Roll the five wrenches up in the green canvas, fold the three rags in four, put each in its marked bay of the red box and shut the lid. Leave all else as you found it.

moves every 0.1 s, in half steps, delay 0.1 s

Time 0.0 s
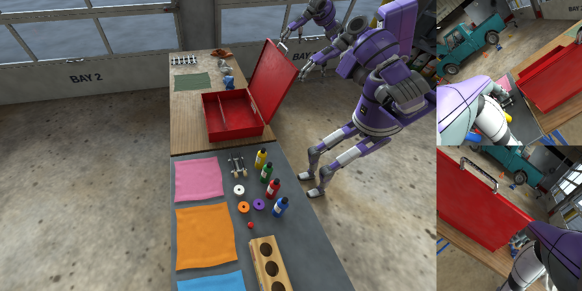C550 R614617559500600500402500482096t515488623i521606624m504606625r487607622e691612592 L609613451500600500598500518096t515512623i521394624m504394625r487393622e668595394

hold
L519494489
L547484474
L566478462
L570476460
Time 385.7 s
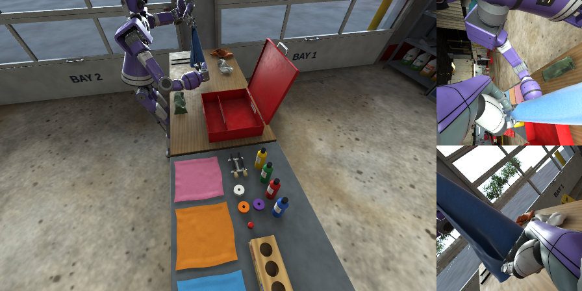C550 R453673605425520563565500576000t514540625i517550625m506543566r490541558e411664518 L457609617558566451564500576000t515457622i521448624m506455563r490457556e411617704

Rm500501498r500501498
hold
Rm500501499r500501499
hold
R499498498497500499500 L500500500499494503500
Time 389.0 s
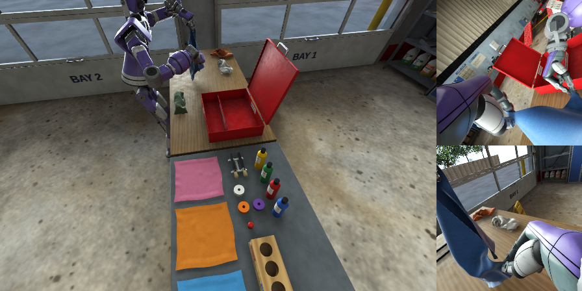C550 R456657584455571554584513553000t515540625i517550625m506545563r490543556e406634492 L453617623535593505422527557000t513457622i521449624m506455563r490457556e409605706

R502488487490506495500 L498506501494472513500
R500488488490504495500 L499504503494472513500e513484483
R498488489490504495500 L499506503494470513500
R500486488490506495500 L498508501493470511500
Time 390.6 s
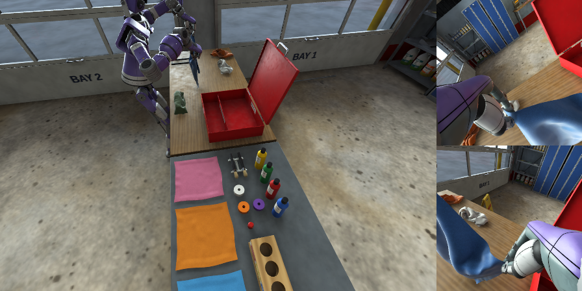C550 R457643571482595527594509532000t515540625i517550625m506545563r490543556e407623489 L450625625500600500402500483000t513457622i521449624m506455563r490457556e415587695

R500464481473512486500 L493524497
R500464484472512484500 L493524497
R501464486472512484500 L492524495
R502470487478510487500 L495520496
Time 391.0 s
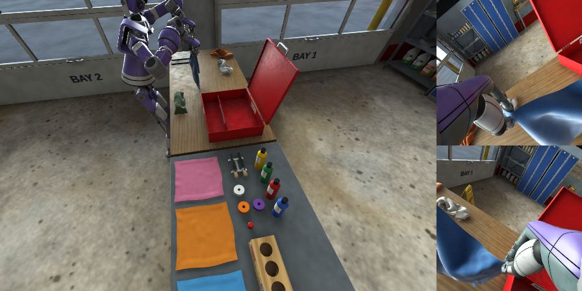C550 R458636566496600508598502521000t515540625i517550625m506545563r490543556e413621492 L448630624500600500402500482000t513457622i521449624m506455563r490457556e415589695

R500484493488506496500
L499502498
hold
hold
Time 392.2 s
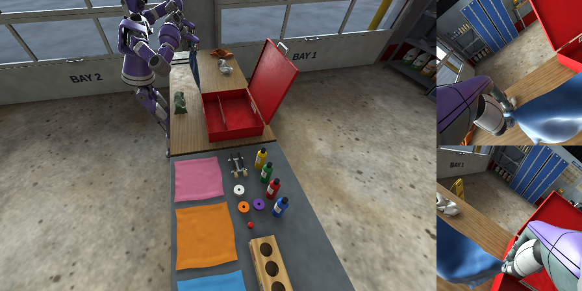C550 R458633565499600500598501518000t515540625i517550625m506545563r490543556e418620496 L447632623500600500402500483000t513457622i521449624m506455563r490457556e416590694

hold
hold
hold
hold
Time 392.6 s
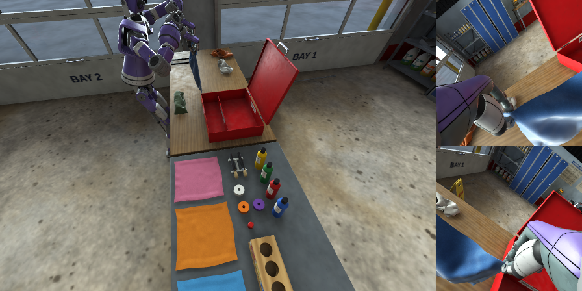C550 R458633565499600500598501518000t515540625i517550625m506545563r490543556e418620496 L447632623500600500402500483000t513457622i521449624m506455563r490457556e416590694

hold
hold
hold
hold
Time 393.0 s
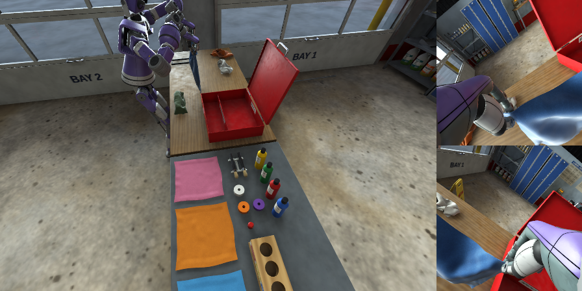C550 R458633565499600500598501518000t515540625i517550625m506545563r490543556e418620496 L447632623500600500402500483000t513457622i521449624m506455563r490457556e416590694

hold
hold
hold
hold
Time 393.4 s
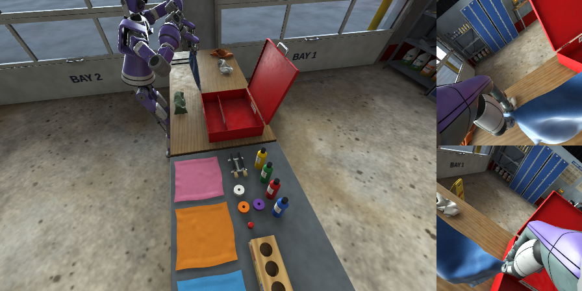C550 R458633565499600500598501518000t515540625i517550625m506545563r490543556e418620496 L447632623500600500402500483000t513457622i521449624m506455563r490457556e416590694

hold
hold
hold
hold
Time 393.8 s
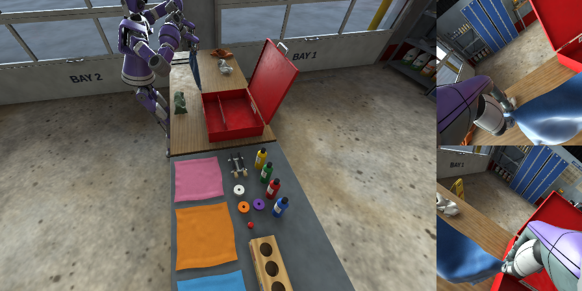C550 R458633565499600500598501518000t515540625i517550625m506545563r490543556e418620496 L447632623500600500402500483000t513457622i521449624m506455563r490457556e416590694

hold
hold
hold
hold
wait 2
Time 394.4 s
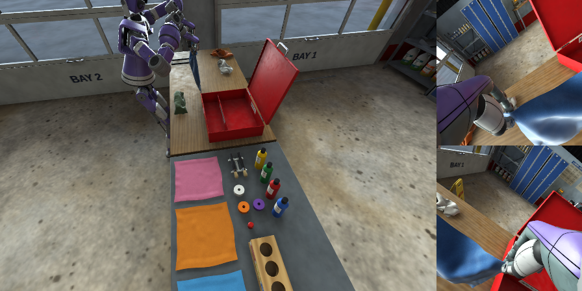C550 R458633565499600500598501518000t515540625i517550625m506545563r490543556e418620496 L447632623500600500402500483000t513457622i521449624m506455563r490457556e416590694

hold
hold
hold
hold
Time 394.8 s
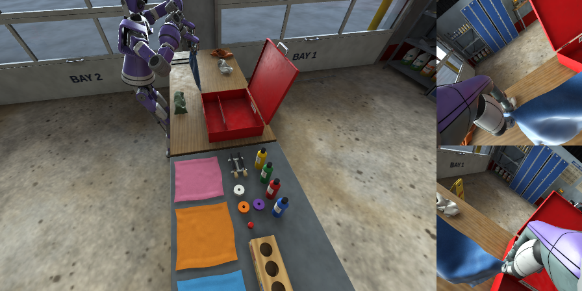C550 R458633565499600500598501518000t515540625i517550625m506545563r490543556e418620496 L447632623500600500402500483000t513457622i521449624m506455563r490457556e416590694

hold
hold
hold
R486510497499500510500 L488510500497500511500
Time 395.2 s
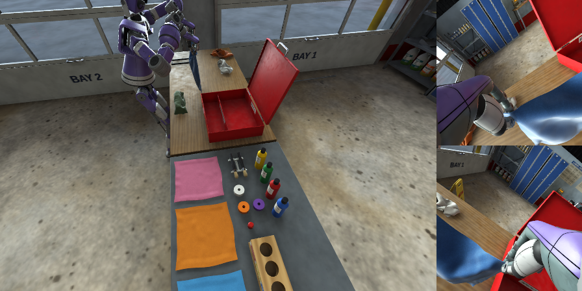C550 R458633565499600500598501518000t515540625i517550625m506545563r490543556e418620496 L447632623500600500402500483000t513457622i521449624m506455563r490457556e416590694

R475522494496500521500 L474522499495500522500
R472526491494500525500e497492495 L469526500495498526500
R474524492496500524500e493484492 L472526500497500525500
R485524495497500518500e494492494 L484526500497500518500
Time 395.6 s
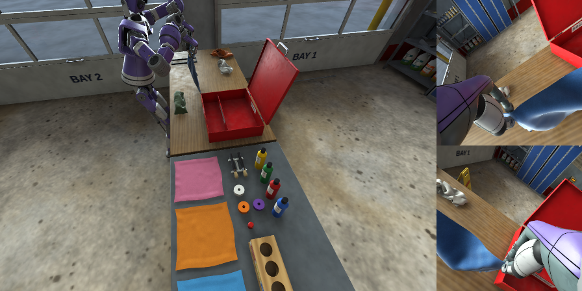C550 R453637563485599497597515517000t515540625i517551625m506545563r490543556e418619495 L442637623485599497403484482000t513457622i521449624m506455563r490457556e416593695

R495526499497500511500e499504498 L496526500499500510500
R500528500500500507500 L500526500500500507500
R503526501499500505500 L503526501499500505500
R510522501 L510522501
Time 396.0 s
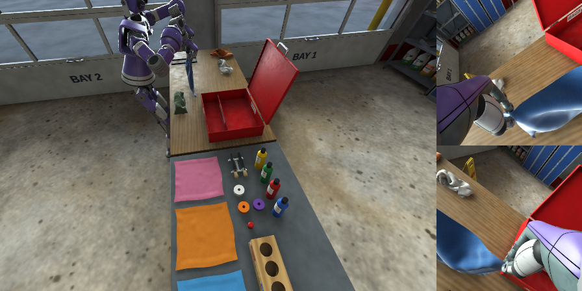C550 R451643563477597496596524517000t515540625i517551625m506545563r490543556e417619494 L440643623477597495404476483000t513457622i521449624m506455563r490457556e417597696

R518524503501500497500 L518522503501500497500
R522524505501500495500 L523524503
R521522504501500495500 L523524503500500496500
R521522504 L521522504501500495500
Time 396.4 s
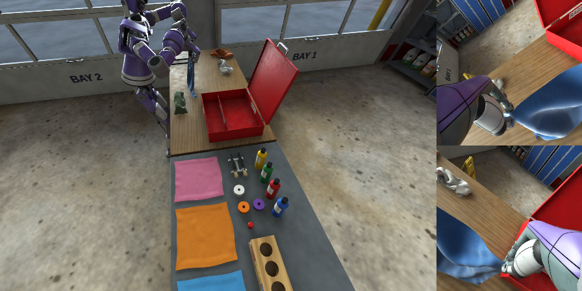C550 R455648563478598496596522517000t515540625i517551625m506545563r490543556e417621495 L444648624477597496404477483000t513457622i521449624m506455563r490457556e417600696

R523522503500500496500 L521522504501500495500
R525524503 L526524505e498508501
R529524506 L529526506
R531526505 L531526505
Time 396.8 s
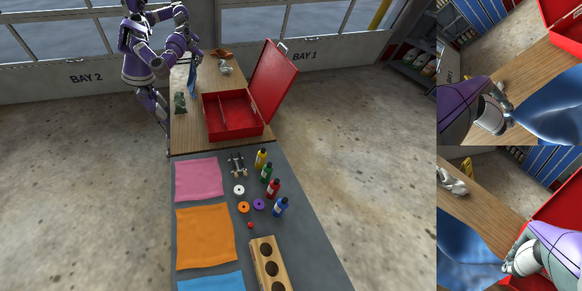C550 R461653564481598496596520517000t515540625i517551625m506545563r490543556e417624496 L450653625480598496404480483000t513457622i521449624m506455563r490457556e417603696

R531530505 L531528505
R531528505502500499500 L532526506
R531526505 L529526506
R529526506 L529528506
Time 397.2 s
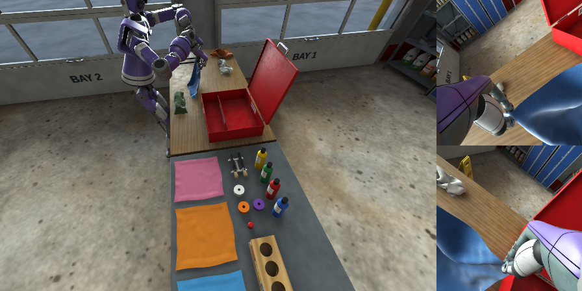C550 R467659566480598496596520518000t515540625i517551625m506545563r490543556e419627498 L457659626480598496404480483000t513457622i521449624m506455563r490457556e418606696

R532526506 L531528505
R532526506 L531526505
R531528505e510522517 L531526505
R531526505 L531526505
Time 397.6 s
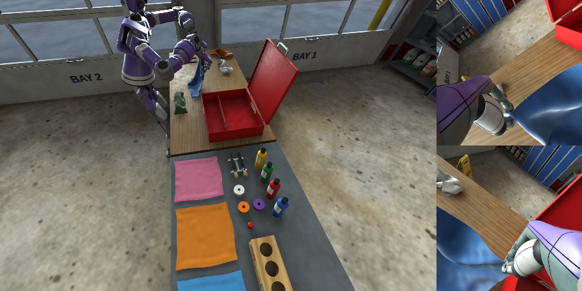C550 R474665567480598496596520518000t515540625i517551625m506545563r490543556e421630501 L463665627480598496404480483000t513457622i521449624m506455563r490457556e418610695

R531526505501500497500 L532526506501500497500
R534526505500500496500 L534526505
R534526505 L534526505501500497500e505506492
R532526506501500497500 L532526506500500496500
